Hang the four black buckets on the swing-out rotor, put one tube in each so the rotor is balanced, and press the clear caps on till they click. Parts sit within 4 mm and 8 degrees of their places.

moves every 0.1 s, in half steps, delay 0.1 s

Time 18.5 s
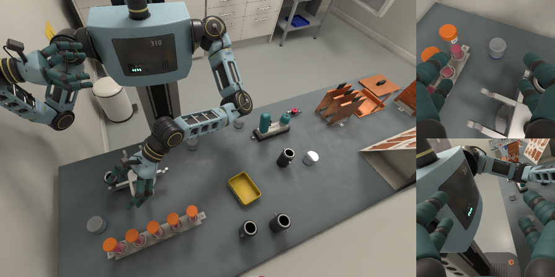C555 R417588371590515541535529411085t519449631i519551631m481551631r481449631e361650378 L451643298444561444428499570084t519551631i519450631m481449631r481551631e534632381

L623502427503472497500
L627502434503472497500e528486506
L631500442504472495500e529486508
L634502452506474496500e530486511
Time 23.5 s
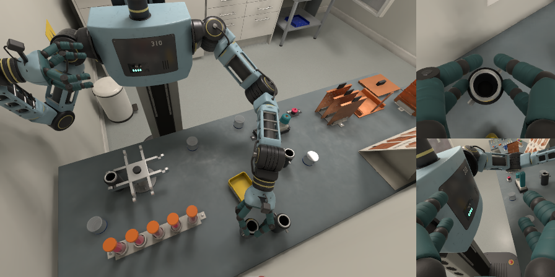C555 R417588371590516541535529411085t519449631i519551631m481551631r481449631e361650378 L539651279485570431402500521011t519517628i519489626m481471631r481529631e556624393

L444370521500510500500
L418390528500510500500
L394412535500510500500
L377438542500512500500e483498481
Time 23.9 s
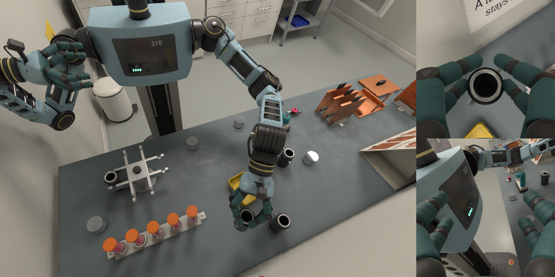C555 R417588371590516541535529411085t519449631i519551631m481551631r481449631e361650378 L528633282482570431403500526011t519517628i519489626m481471631r481529631e557619390

L365460546500512500500
L360476548500512500500
L357486549499510502500
L357492549499510502500
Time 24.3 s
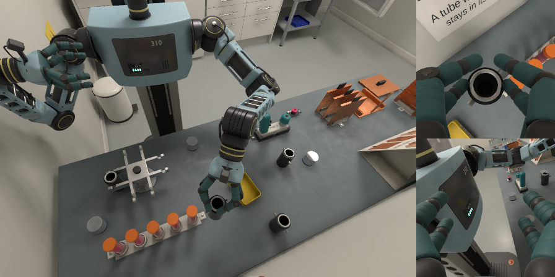C555 R417588371590516541535529411085t519449631i519551631m481551631r481449631e361650378 L506628289478570432405501532011t519517628i519489626m481471631r481529631e553620387

L358494548499510502500
L358494548500512500500
L358494548500512500500
L359496550500512500500
